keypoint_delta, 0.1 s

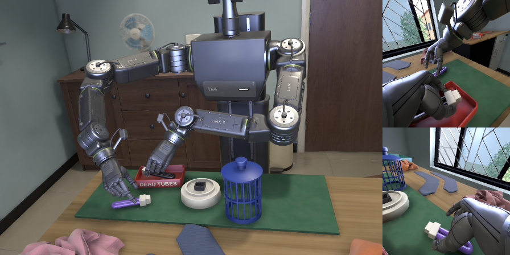R -213 527 814, 51 86 5, 10 1 -100, 39, tips 13 5 105, 13 76 105, 5 37 62, -8 34 55, -18 33 50. L -182 531 938, -48 85 19, 37 0 93, 15, tips 12 -20 104, 12 -57 105, 5 -38 53, -9 -36 47, -18 -35 42. Camera 1357, -4 39 92, 100 9 0

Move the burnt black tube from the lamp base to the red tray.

R500500500501500495500500505t500503500i500496500m500500500r500500500l500499499 L500516499494500487505499514t502484496i502516495m500500500r500501500l500500500
